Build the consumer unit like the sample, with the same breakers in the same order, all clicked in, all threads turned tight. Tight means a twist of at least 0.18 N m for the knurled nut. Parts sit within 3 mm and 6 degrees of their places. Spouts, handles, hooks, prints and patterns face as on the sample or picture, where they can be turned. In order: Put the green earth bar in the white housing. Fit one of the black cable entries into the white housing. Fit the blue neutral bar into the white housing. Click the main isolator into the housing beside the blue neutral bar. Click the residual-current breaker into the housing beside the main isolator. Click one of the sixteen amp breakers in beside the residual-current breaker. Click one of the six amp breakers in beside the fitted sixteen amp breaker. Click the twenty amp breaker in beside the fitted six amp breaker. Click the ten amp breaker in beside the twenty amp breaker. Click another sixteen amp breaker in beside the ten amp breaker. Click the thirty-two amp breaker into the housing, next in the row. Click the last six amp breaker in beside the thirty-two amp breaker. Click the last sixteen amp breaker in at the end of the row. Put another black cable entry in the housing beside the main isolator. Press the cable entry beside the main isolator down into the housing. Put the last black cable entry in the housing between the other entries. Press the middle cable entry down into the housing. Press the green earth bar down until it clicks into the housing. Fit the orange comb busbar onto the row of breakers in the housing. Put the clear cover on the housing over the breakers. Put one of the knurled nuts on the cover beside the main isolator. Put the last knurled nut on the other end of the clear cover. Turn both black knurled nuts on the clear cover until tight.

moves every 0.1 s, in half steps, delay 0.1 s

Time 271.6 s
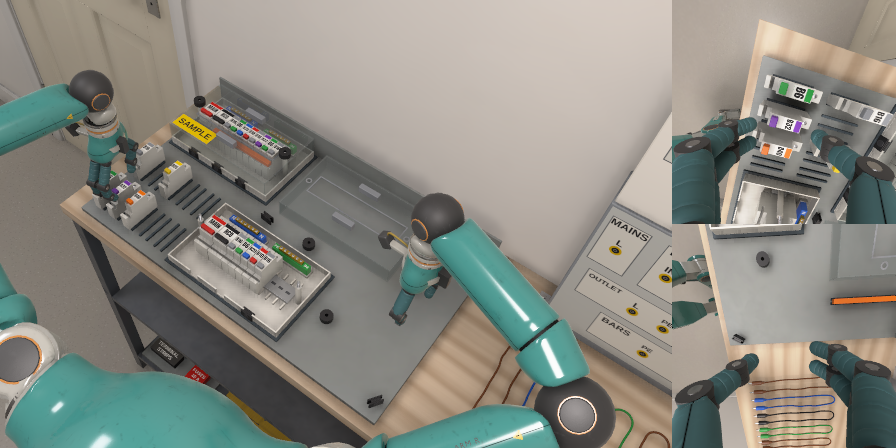C553 R543733381500600500560500580055t500463646i512536647m488536647e581688318 L402753459500600500539500592059t500539646i512463646m488462647e351696405

hold
hold
L503508499
L503516499
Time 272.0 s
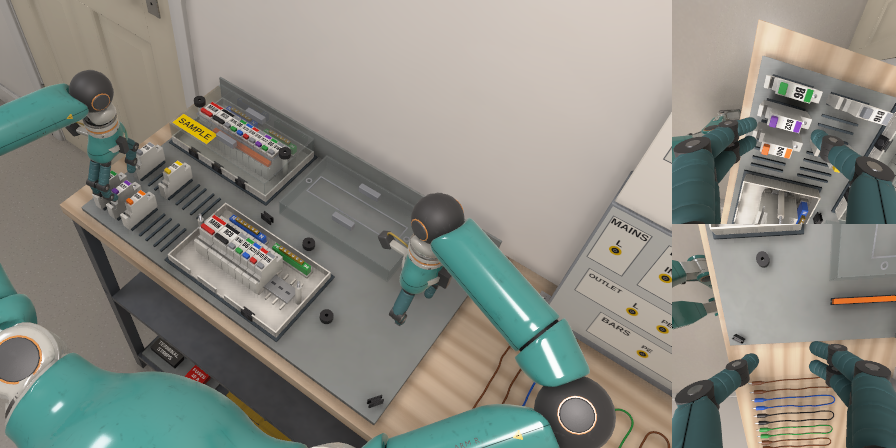C553 R543733381500600500560500580055t500463646i512536647m488536647e581688318 L402754459500600500540500592059t500539646i512463646m488462647e351697405

L500526500
L500532500
L500530500
L500520500
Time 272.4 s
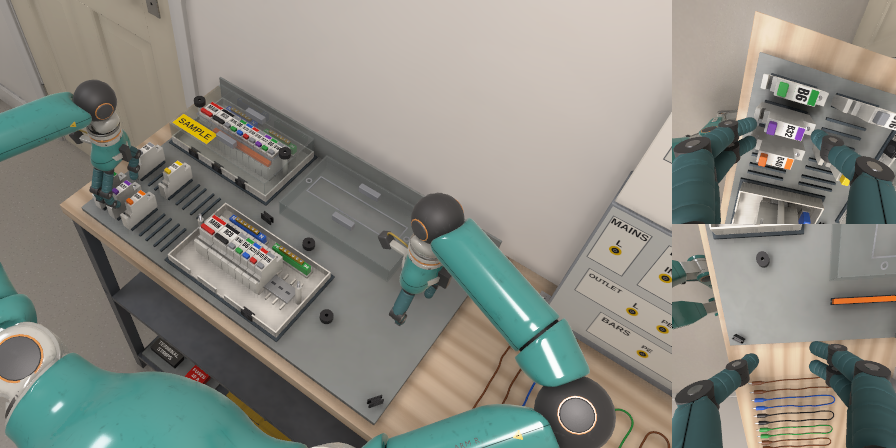C553 R543733381500600500560500580055t500463646i512536647m488536647e581688318 L402760459500600500540500592059t500539646i512463646m488462647e351698406

L500510500
hold
hold
hold
Lt500489500i500514501
